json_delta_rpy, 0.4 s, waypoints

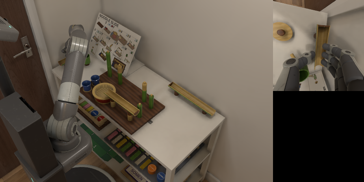R 524 606 83, 1 41 -91, 0 91 41, 20, tips 0 -22 176, 30 20 178, 0 21 178, -30 20 178. Base. Camera -287 -853 1371, 49 50 -71, 71 -70 0

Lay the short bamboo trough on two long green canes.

{"arm": {"position": {"x": -0.3, "y": -0.7, "z": -29.3}, "thumb": {"thumb_x": 0.0, "thumb_y": -0.4, "thumb_z": 0.1}, "index": {"index_x": 0.0, "index_y": 0.4, "index_z": -0.1}, "middle": {"middle_x": 0.0, "middle_y": 0.4, "middle_z": -0.2}, "ring": {"ring_x": 0.0, "ring_y": 0.2, "ring_z": 0.3}}, "base": {"forward": 0.1, "left": 0.0, "turn_left": 0.0}}
